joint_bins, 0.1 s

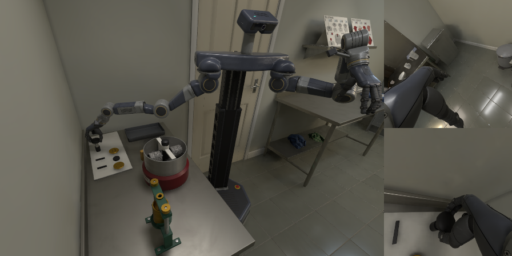R joints 93 62 4 22 -8 -47 8, 44 -880 90, 0 0 -100, -18 -98 0, 44, tips 15 18 124, 24 77 125, 5 76 125, -10 40 63, -21 39 56. L joints 47 95 -39 94 70 -113 35, 488 252 499, 0 0 -100, -100 0 0, 96, tips 15 12 123, 21 -106 124, 4 -106 125, -13 -107 122, -28 -104 102. Torso joints 648. Base. Camera 1047 -427 734, -86 12 -49, 12 99 4

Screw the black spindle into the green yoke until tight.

128 128 128 130 128 126 128 76 127 124 130 129 130 129 128 130 129 128 128 127 128 128 128 128 128 128 128 128 128 128 255 128 128 128 128 128 128 128 128 128 128 128 128 128 128 128 128 128 128 128
